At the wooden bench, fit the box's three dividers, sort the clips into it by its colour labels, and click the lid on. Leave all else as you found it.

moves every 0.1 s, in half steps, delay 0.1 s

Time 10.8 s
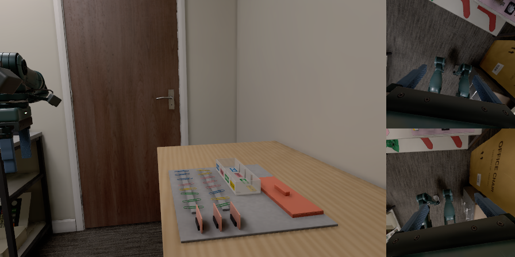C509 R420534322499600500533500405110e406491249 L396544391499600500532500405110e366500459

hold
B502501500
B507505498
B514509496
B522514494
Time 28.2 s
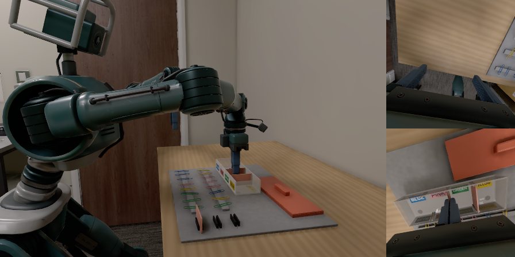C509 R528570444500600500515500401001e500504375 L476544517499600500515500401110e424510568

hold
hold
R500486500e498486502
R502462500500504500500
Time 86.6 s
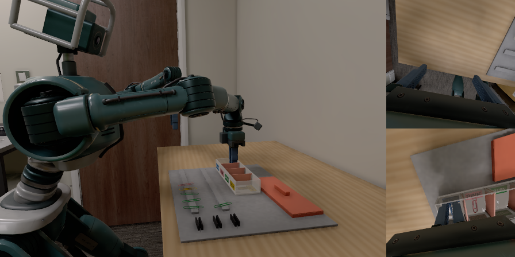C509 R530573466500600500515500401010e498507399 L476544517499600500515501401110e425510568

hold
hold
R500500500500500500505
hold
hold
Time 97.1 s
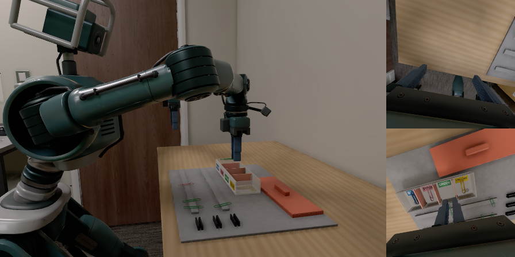C509 R529558435499600500513500401010e497496367 L476544517499600500515501401110e425510568

R519582512500498498500e510540519
R506568502
R500544498
R500518500
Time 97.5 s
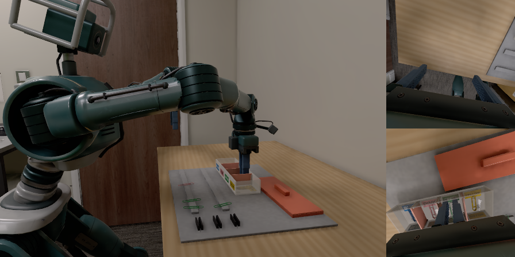C509 R534572438500600500515500401010e499504373 L476544517499600500515501401110e425510568

R500506500
R500502500
hold
hold
R500500500500500500505
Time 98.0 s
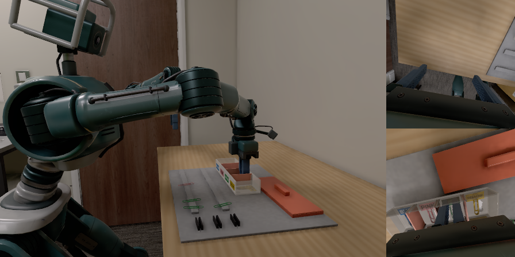C509 R534575438500600500515500401010e499505373 L476544517499600500515500401110e424510568

hold
hold
hold
R500484500500498500500
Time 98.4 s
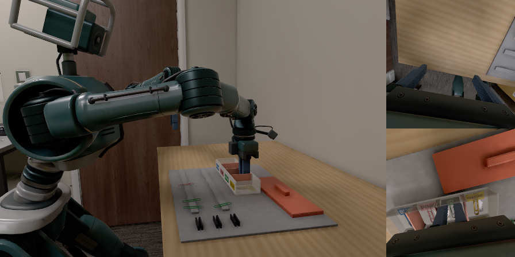C509 R534575438500600500515500401015e499505373 L476544517499600500515500401110e425510568

R498460500500496500500
R478442498500492500507
R442446495500488500500
R412460491500486500500
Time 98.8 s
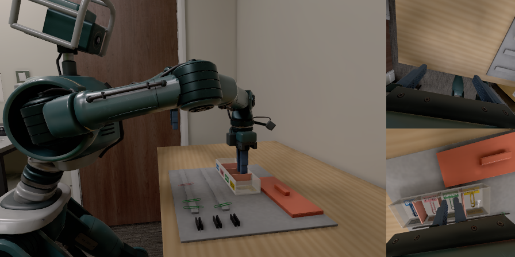C509 R531566438500600500519500402020e499501371 L476544517499600500515500401110e425510568

R397480489500486500500
R389496489500488502500
R389506489500490502500e488480473
R401518490500490502500e492486481
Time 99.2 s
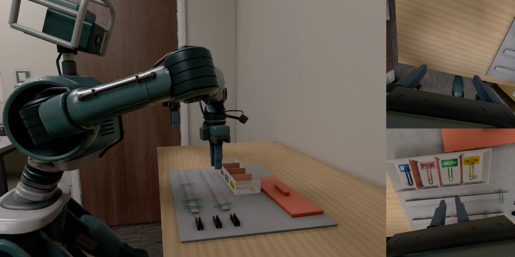C509 R509563435500600500528500404022e496496363 L476544517499600500515500401110e424510568

R420534491500492502500e499504492
R450540494500494502500
R476532496
R494520500
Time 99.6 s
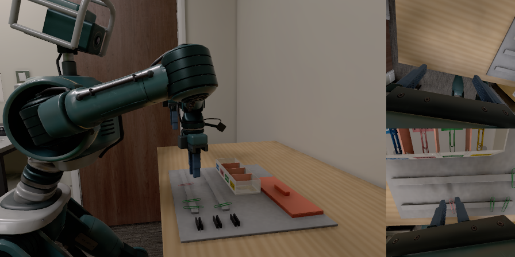C509 R495569434500600500533500406022e495496361 L476544517499600500515500401110e424510568

R500512500
hold
R500502500
hold
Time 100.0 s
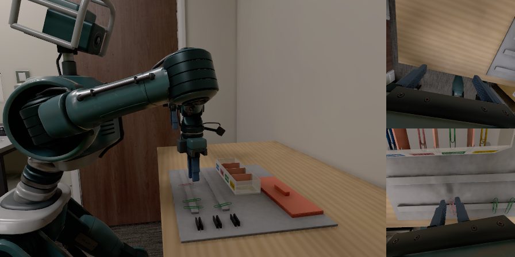C509 R495571434500600500533500406022e496497361 L476544517499600500515501401110e425510568

hold
R500512500
R500522500
R500522500
R500514500
R500506500
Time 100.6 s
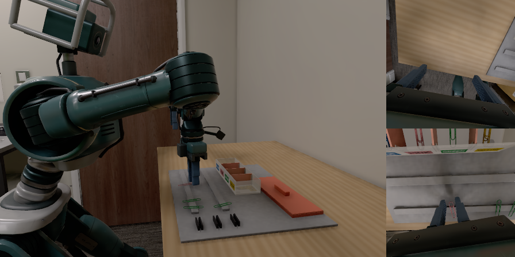C509 R495574434500600500533500406022e496499361 L476544517499600500515501401110e425510568

hold
hold
R500500500500500500486
hold
